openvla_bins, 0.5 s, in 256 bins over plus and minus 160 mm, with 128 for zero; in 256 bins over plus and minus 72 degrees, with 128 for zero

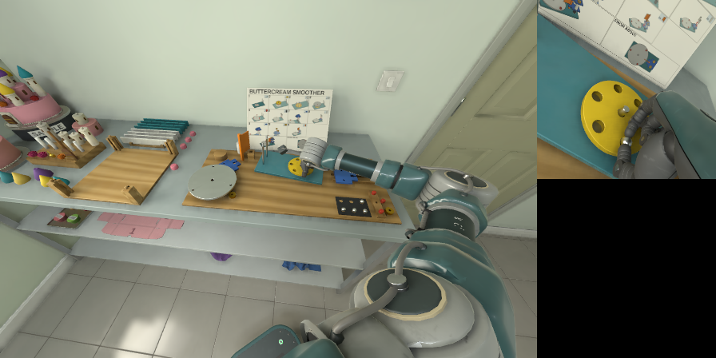R 153 -27 756, 1 67 74, 27 -71 65, 3, tips 18 33 106, 18 59 108, 6 45 65, -10 42 57, -22 41 52. Base. Head -29 46. Camera 554, 0 -69 -72

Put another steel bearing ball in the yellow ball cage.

128 128 128 128 128 128 33 129 122 129 127 135 128 128 128 131 128 127 130 128 127 130 128 128 128 128 128
